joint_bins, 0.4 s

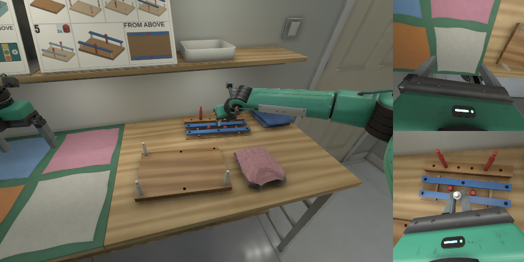R joints 100 39 -108 90 -110 49 -134, 774 -195 100, 60 16 -78, 26 -97 1, 15. L joints 108 68 -90 105 101 -104 39, 528 403 220, 0 0 -100, 1 -100 0, 110. Torso joints 547. Base. Head -7 38. Camera 141 -9 531, 78 -9 -61, -12 -99 0

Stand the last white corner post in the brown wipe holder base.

132 142 126 165 132 120 109 1 128 128 128 128 128 128 128 255 128 128 128 128 128 128
